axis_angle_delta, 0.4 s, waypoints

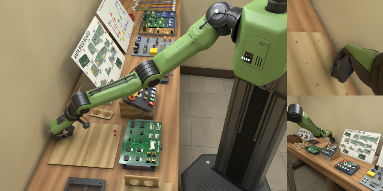R 633 -509 6, -12 -23 -97, 90 -43 -1, 0, tips 17 35 106, 19 56 107, 6 44 71, -10 40 63. Base. Camera 934 308 894, -53 -55 -64, -71 71 -2

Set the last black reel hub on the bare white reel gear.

position: 0.1 0.0 0.2; gripper: 0.0; thumb: 0.1 0.4 -0.2; index: 0.1 -0.3 -0.2; middle: 0.0 0.0 -0.4; ring: 0.0 0.1 -0.4
base: 0.0 0.0 0.0
